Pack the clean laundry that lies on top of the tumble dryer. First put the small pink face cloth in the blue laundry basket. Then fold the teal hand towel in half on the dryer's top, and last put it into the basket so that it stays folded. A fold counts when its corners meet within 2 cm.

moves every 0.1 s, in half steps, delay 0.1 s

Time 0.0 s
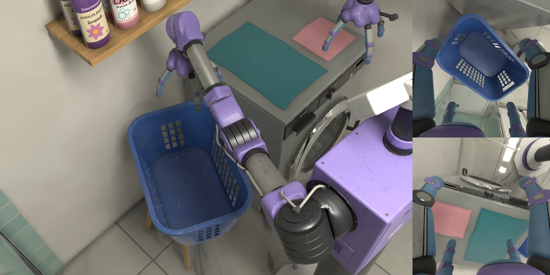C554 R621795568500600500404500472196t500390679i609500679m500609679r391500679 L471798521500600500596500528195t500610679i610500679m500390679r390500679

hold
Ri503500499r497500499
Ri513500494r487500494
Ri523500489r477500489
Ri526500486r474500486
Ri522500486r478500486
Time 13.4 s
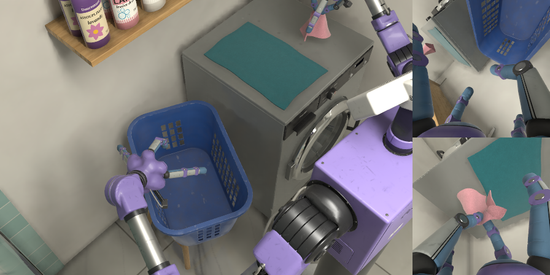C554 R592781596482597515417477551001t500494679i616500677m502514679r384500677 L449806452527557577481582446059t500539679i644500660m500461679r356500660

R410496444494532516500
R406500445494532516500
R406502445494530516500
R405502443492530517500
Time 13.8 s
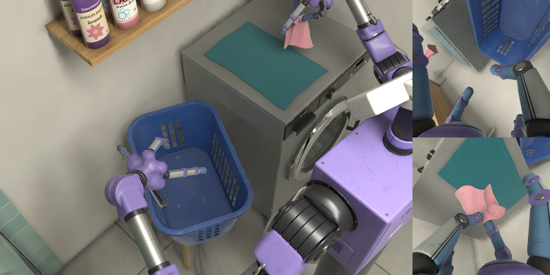C554 R573780584476595518435470570000t500494679i616500677m503514679r384500677 L449806452527557577481582446059t500539679i644500660m500461679r356500660

R405502443492530517500
R403502444492528517500
R405502443490528517500
R405504443488528517500
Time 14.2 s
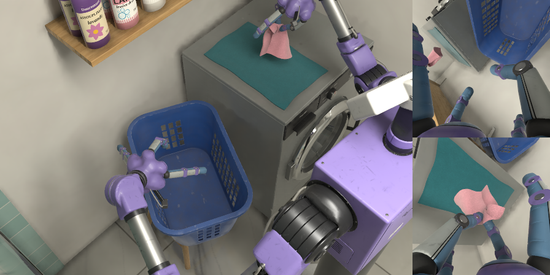C554 R552780572468593519456468584000t500494679i616500677m504514679r384500677 L449806452527557577481582446059t500539679i644500660m500461679r356500660

R406504445488528517500
R406504445487528516500
R406508445485526514500
R406512445483526515500
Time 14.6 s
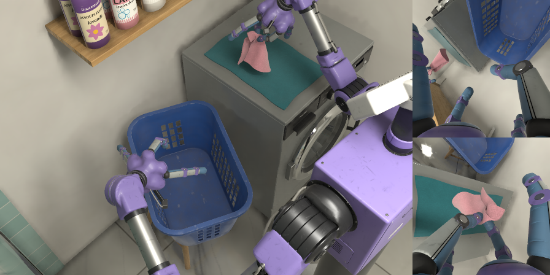C554 R532781560462590518478472594000t500494679i616500677m504514679r384500677 L449806452527557577481582446059t500539679i644500660m500461679r356500660

R406518447483526515500
R407522449481526513500
R407530451478524512500
R410536453478524512500
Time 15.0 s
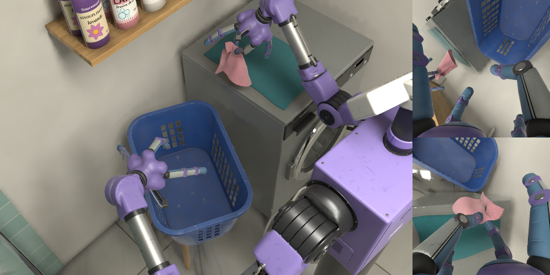C554 R511785549456589514500484599000t500494679i616500677m505514679r384500677 L449806452527557577481582446059t500539679i644500660m500461679r356500660

R413542456478522512500
R413548458478520510500
R416554459478518510500
R418560461478518510500
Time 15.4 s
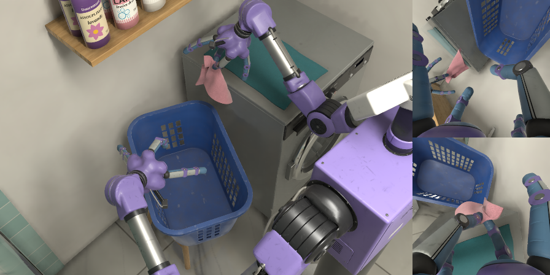C554 R492793539452587506517502599000t500494679i616500677m505514679r384500677 L449806452527557577481582446059t500539679i644500660m500461679r356500660

R423566466475516508500
R429570471477514508500
R436576475479512507500
R447584478481512505500
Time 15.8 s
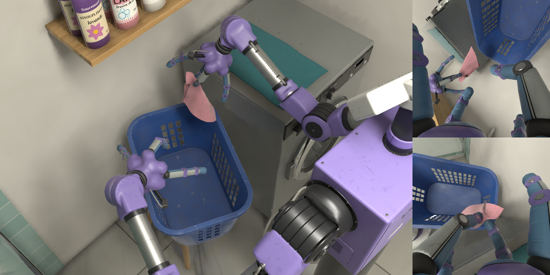C554 R475807531448585497528520594000t500494679i616500677m506513679r384500677 L449806452527557577481582446059t500539679i644500660m500461679r356500660

R459592484483512504500m494457465
R468596487487512505500
R477598491491512504500
R486600493493510504500
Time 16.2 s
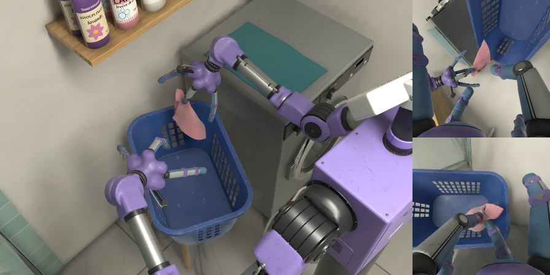C554 R465825526445583490535533588000t500494679i616500677m506513679r384500677 L449806452527557577481582446059t500539679i644500660m500461679r356500660

R493604498497510503500
R498604500500512502500
R501604504502512501500
R501604504504514501500
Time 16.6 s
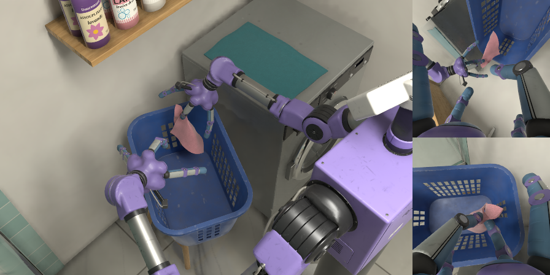C554 R462844525444582491540537584000t500494679i616500677m507513679r384500677 L449806452527557577481582446059t500539679i644500660m500461679r356500660

R502606508507516502500
R500604508511516503500
R503600514515518502500
R506590517519520503500
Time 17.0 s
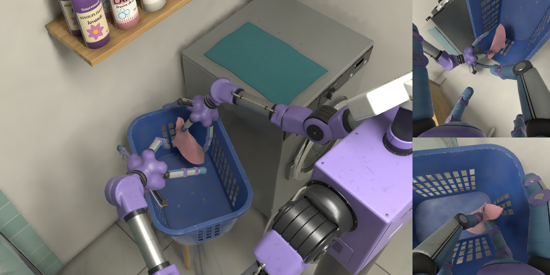C554 R461868526442582501549534580000t500494679i616500677m507513679r384500677 L449806452527557577481582446059t500539679i644500660m500461679r356500660

R508576523522520505500
R511560528524520504500
R514536531521516501500
R516520529516512498500
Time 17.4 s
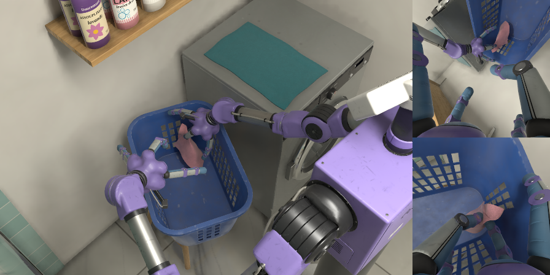C554 R462885531442579520559525577000t500495679i616500677m507513679r384500677 L449806452527557577481582446059t500539679i644500660m500461679r356500660

R512508522508508498500
hold
hold
hold
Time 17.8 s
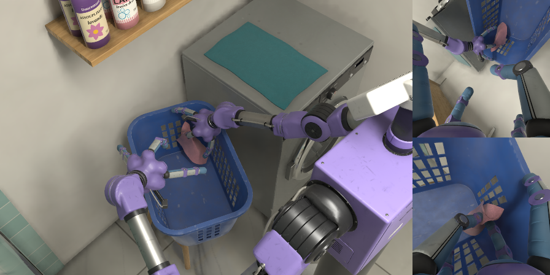C554 R464887535443578528564519575000t500495679i616500677m507513679r384500677 L449806452527557577481582446059t500539679i644500660m500461679r356500660

R500500502502502500500
R500500500
hold
hold
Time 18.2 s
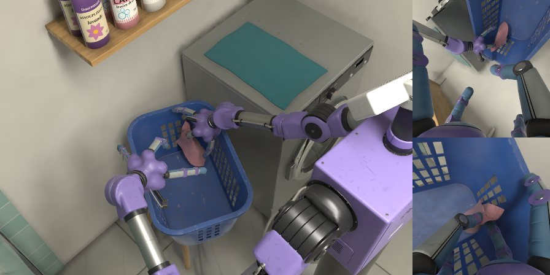C554 R464887535444578529564519574000t500495679i616500677m507513679r384500677 L449806452527557577481582446059t500539679i644500660m500461679r356500660

hold
hold
hold
hold
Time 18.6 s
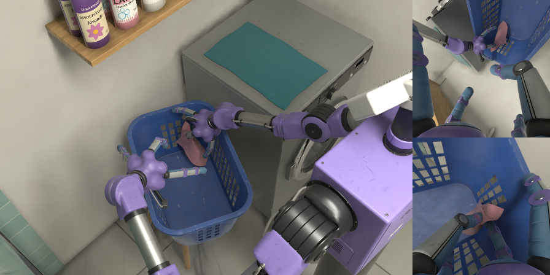C554 R464887535444578529564518574000t500495679i616500677m507513679r384500677 L449806452527557577481582446059t500539679i644500660m500461679r356500660

hold
hold
hold
hold
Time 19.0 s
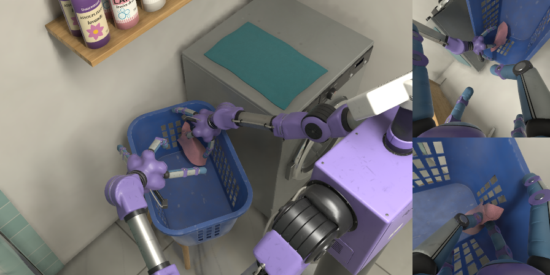C554 R464887535444578529564518574000t500495679i616500677m507513679r384500677 L449806452527557577481582446059t500539679i644500660m500461679r356500660

hold
hold
hold
hold
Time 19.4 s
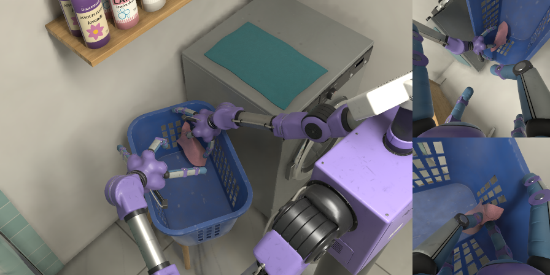C554 R464887535444578529564518574000t500495679i616500677m507513679r384500677 L449806452527557577481582446059t500539679i644500660m500461679r356500660

hold
hold
hold
hold
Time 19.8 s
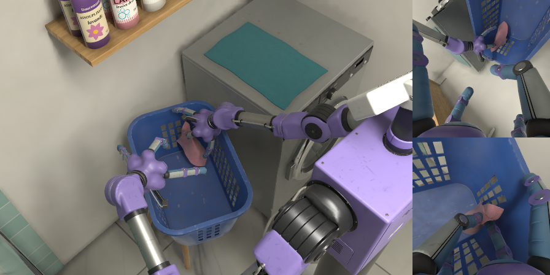C554 R464887535444578529564518574000t500495679i616500677m507513679r384500677 L449806452527557577481582446059t500539679i644500660m500461679r356500660

hold
hold
hold
hold
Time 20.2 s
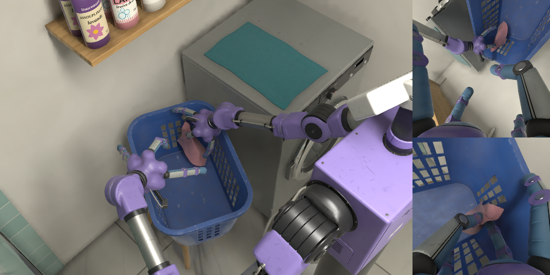C554 R464887535444578529564518574000t500495679i616500677m507513679r384500677 L449806452527557577481582446059t500539679i644500660m500461679r356500660

hold
hold
hold
hold
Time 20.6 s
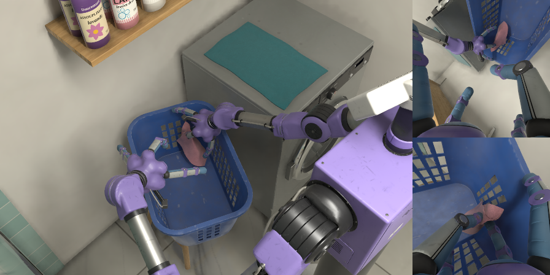C554 R464887535444578529564518574000t500494679i616500677m507513679r384500677 L449806452527557577481582446059t500539679i644500660m500461679r356500660

hold
hold
hold
hold
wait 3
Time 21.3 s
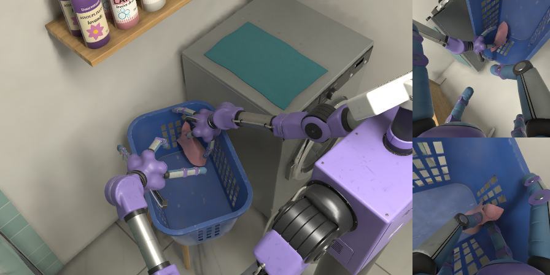C554 R464887535444578529564518574000t500494679i616500677m507513679r384500677 L449806452527557577481582446059t500539679i644500660m500461679r356500660

hold
hold
hold
hold
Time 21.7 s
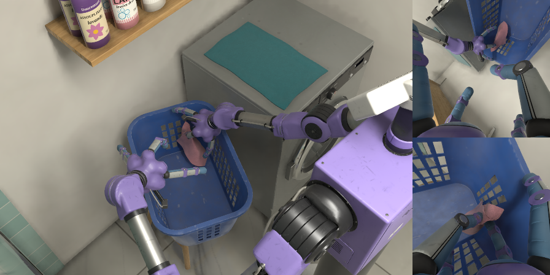C554 R464887535444578529564518574000t500494679i616500677m507513679r384500677 L449806452527557577481582446059t500539679i644500660m500461679r356500660

Rt500530478i501500500m493458467r499500500
Rt500518486i510500495m493470479r490500495
Rt500500496i521500488m493491494r479500488
Rt500489500i521500487m493503500r479500487
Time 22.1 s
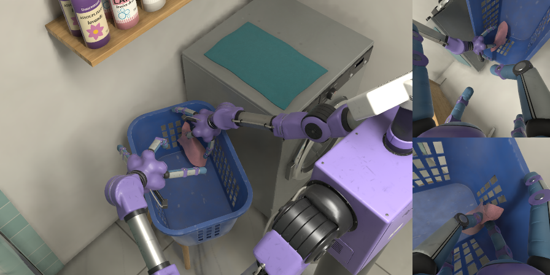C554 R464887535444578529564518574000t500493679i621500675m506513679r379500675 L449806452527557577481582446059t500539679i644500660m500461679r356500660

Rt500489500i516500489m493505501r484500489
Rt500491500i512500490m493506501r488500490
Rt500496500
Rt500501500m500501500
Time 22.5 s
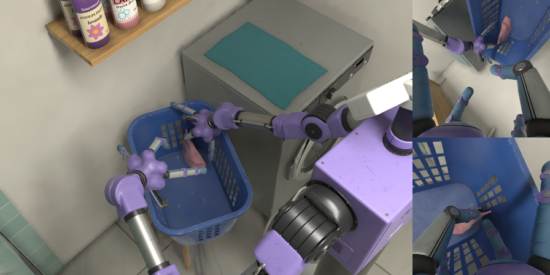C554 R464887535444578529564518574015t500482679i641500662m499517679r359500662 L449806452527557577481582446059t500539679i644500660m500461679r356500660

hold
hold
Rm501499500
hold
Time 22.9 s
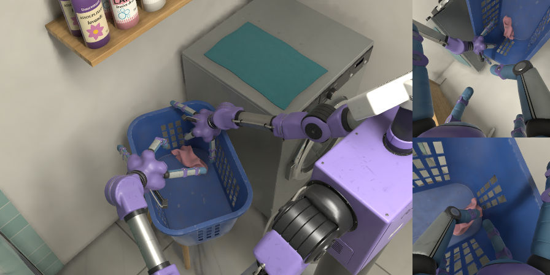C554 R464887535444578529564518574015t500483679i646500658m500517679r354500658 L449806452527557577481582446059t500539679i644500660m500461679r356500660

hold
R500498502t500498500m500501500
R501480506497494497500t500487500m500512500
R502460508495490495500
R506436507490486494500m500510500
R513422501486480493500
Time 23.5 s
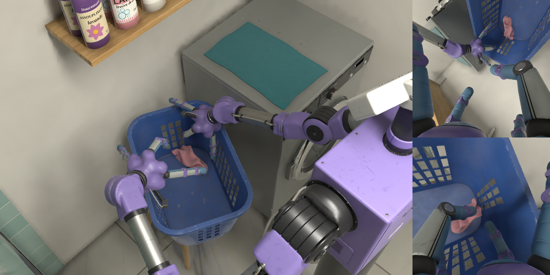C554 R464881536445580524561519577036t500471679i646500658m500527679r354500658 L449806452527557577481582446059t500539679i644500660m500461679r356500660

R516406498486476493500
R520400491488474493500
R524396488490474494500
R530396486493474496500
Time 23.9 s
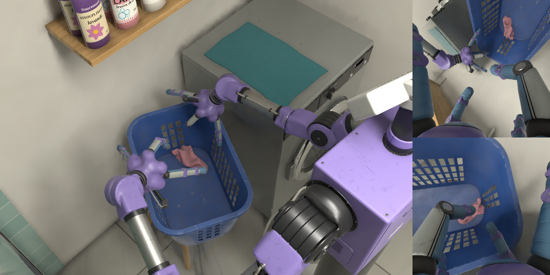C554 R468861534446584508548523585040t500470679i646500657m500529679r354500657 L449806452527557577481582446059t500539679i644500660m500461679r356500660

R534400487497472497500
R538404488501472498500
R543414491505474497500
R548422494507474496500
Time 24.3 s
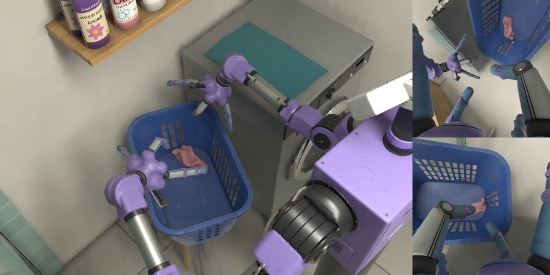C554 R476840531447584499532522592040t500470679i646500657m500529679r354500657 L449806452527557577481582446059t500539679i644500660m500461679r356500660

R552432495512474497500
R557442496514474499500
R559454497516474498500
R560462501518476498500
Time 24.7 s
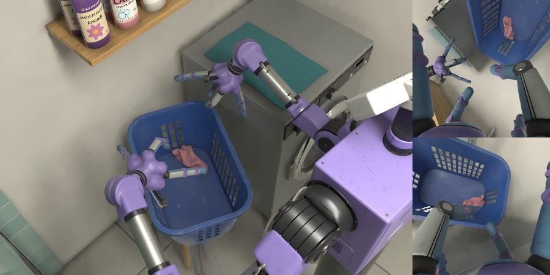C554 R488826530448585498514511598040t500470679i646500657m500529679r354500657 L449806452527557577481582446059t500539679i644500660m500461679r356500660

R563470503519476495500
R565474504521476495500
R565480511523476494500
R567486514523478494500
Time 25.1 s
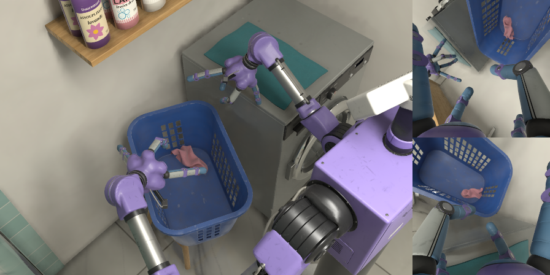C554 R500820531449586502499497600040t500470679i646500657m500529679r354500657 L449806452527557577481582446059t500539679i644500660m500461679r356500660

R569490520523478494500
R572492523523478492500
R574496531524478490500
R573500537525478492500
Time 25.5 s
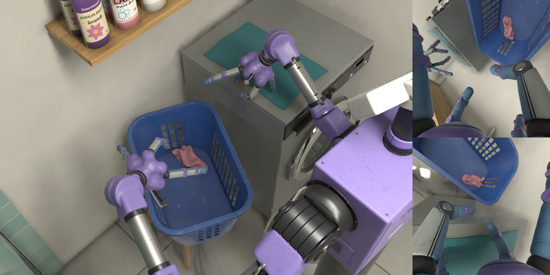C554 R517818535452587510480478595040t500470679i646500657m500529679r354500657 L449806452527557577481582446059t500539679i644500660m500461679r356500660

R577506544524480490500
R579510552524480488500 L502500500
R576514557524482488500
R575514559522482488500 L500500500
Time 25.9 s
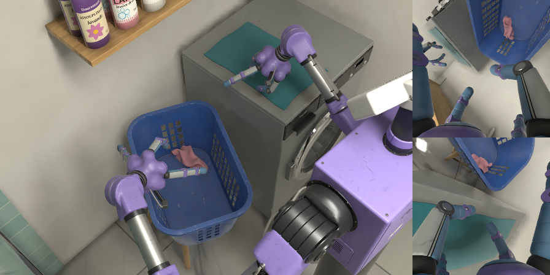C554 R533819546457588519463463585040t500470679i646500657m500529679r354500657 L449806451527557577481582446059t500539679i644500660m500461679r356500660

R571516562520484489500
R570518563520484489500
R564518558520484489500
R559516553520484489500
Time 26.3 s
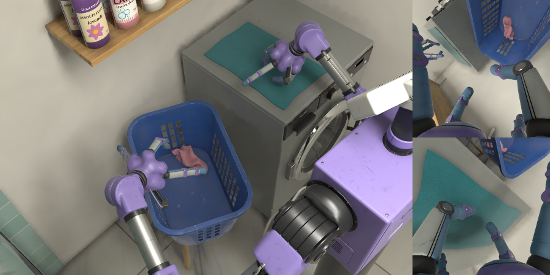C554 R549823559461588527450455574040t500470679i646500657m500529679r354500657 L449806451527557577481582446059t500539679i644500660m500461679r356500660

R554516550520484489500
R546514544518486489500
R527508526
R508502508504498499500
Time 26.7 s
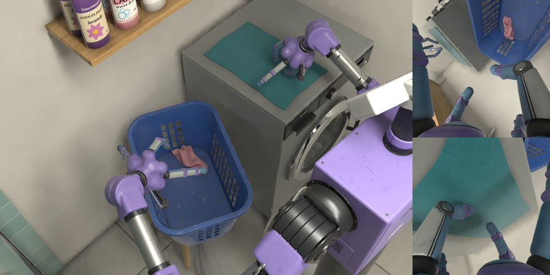C554 R559826569465587535438451561040t500470679i646500657m500529679r354500657 L449806451527557577481582446059t500539679i644500660m500461679r356500660

hold
hold
R500522498
R500542498
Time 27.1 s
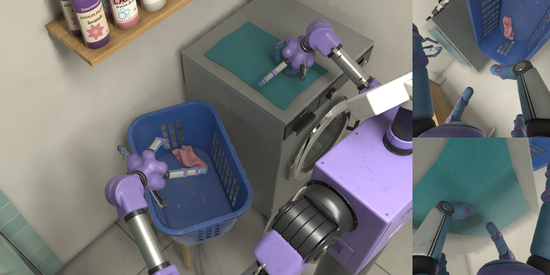C554 R559826570464586535438450561040t500470679i646500657m500529679r354500657 L449806451527557577481582446059t500539679i644500660m500461679r356500660

R500546500
R500538500
R500522500
R503508497
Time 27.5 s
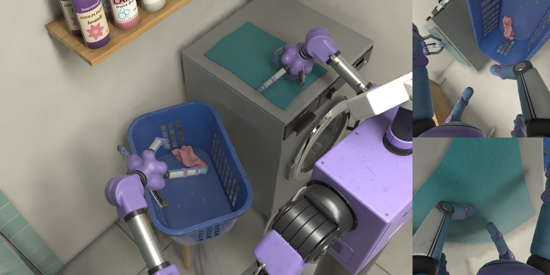C554 R559835570464587535438450561039t500471678i646500657m500529679r354500657 L449806451527557577481582446059t500539679i644500660m500461679r356500660

R514504488
R523502476
R531502467t500497502
R535502466t500496502
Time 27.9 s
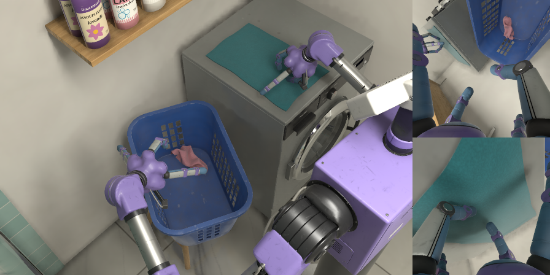C554 R563835566464586535438450561037t500473677i646500657m500529679r354500657 L449806451527557577481582446059t500539679i644500660m500461679r356500660

R537502466t500496502
R537502466t500495502
R533502467t500495503
R528502472t500494503
